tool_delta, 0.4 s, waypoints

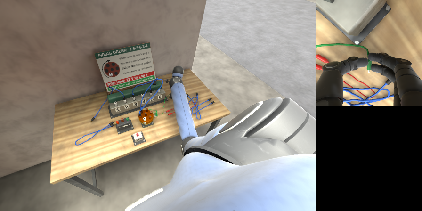R 130 859 824, -3 100 8, 45 -6 89, 1, tips 0 -14 158, 15 6 160, -15 14 160. Base. Head -38 50. Camera 899, 0 77 64, 100 0 0

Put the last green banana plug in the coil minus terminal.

R453445468476507527499t500514492i500488493m500487494 B500500500
